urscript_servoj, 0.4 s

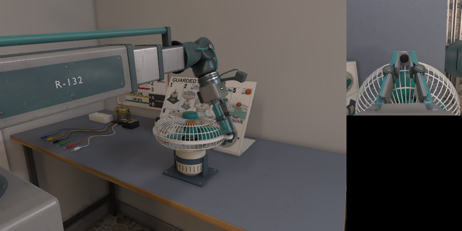R joints 7 94 67 67 -25 -91 82, 640 -165 183, 1 -42 -91, -100 0 -1, 15. Torso joints 678. Base. Camera 0 -428 412, 78 56 -27, 57 -82 -2
servoj([0.1171, 1.6414, 0.067, 0.067, -0.4297, -1.5808, 1.4367])
rq_move(216)
set_torso([0.678])
set_base([0.000, 0.000, 0.0000])

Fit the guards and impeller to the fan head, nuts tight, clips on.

servoj([0.1174, 1.6229, 0.067, 0.067, -0.4269, -1.5638, 1.4438])
rq_move(255)
set_base([0.000, 0.000, 0.0001])
